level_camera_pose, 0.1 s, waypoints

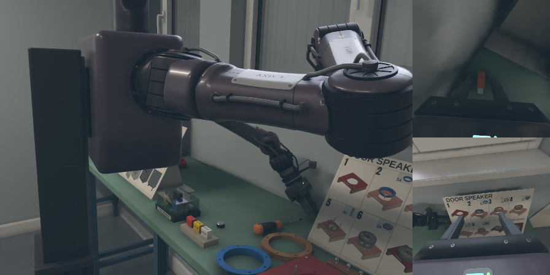R 393 145 790, 66 62 42, 53 0 -85, 80. L 377 481 1101, 52 79 -33, -53 0 -85, 44. Base. Camera 498, 0 20 98, 100 -2 0
R598536447566562542553500415080 L594620525552579467447500415044 B500500500

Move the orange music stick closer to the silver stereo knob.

R598536447566562542554501416080 L594620525553579467447500415004
